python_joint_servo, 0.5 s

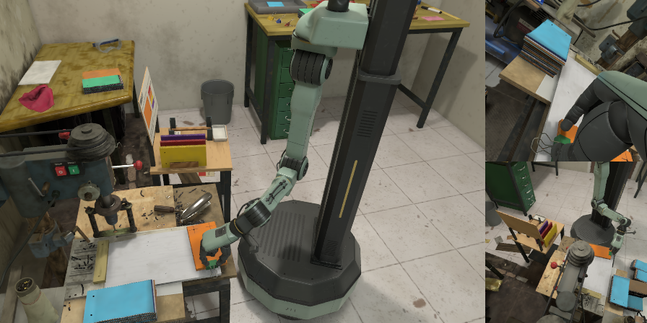R joints -76 -2 105 -36 -80 57, 303 413 511, 10 3 -99, 95 30 10, 10, tips 20 36 148, 21 77 150, 8 53 89, -13 48 80. Torso joints 379. Base. Camera 60 1142 1561, 16 -77 -62, -97 -23 3
arm.servo_j([-1.323, -0.038, 1.839, -0.632, -1.392, 0.999])
arm.gripper.move(0.010)
arm.move_thumb(0.020, 0.036, 0.148)
arm.move_index(0.021, 0.077, 0.150)
arm.move_middle(0.008, 0.053, 0.089)
arm.move_ring(-0.013, 0.048, 0.080)
torso.move(0.379)
base.move(0.000, 0.000, 0.000)

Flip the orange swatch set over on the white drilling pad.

arm.gripper.move(0.031)
arm.move_thumb(0.019, 0.018, 0.151)
arm.move_index(0.022, 0.096, 0.153)
arm.move_middle(0.007, 0.053, 0.109)
